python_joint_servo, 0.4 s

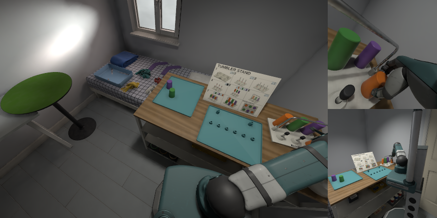R joints 60 63 59 9 0, 468 -678 80, 10 -17 -98, 49 -85 20, 45, tips 15 16 125, 24 77 125, 6 76 126. Torso joints 621. Base. Camera 13 187 765, 60 12 -79, 20 -98 0
arm.servo_j([1.049, 1.108, 1.035, 0.154, 0.000])
arm.gripper.move(0.045)
arm.move_thumb(0.015, 0.016, 0.125)
arm.move_index(0.024, 0.077, 0.125)
arm.move_middle(0.006, 0.076, 0.126)
torso.move(0.621)
base.move(0.000, 0.000, 0.000)

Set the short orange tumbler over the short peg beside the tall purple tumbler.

arm.servo_j([1.048, 1.108, 1.036, 0.154, 0.000])
arm.gripper.move(0.062)
arm.move_thumb(0.015, 0.007, 0.125)
arm.move_index(0.024, 0.085, 0.125)
arm.move_middle(0.007, 0.085, 0.125)
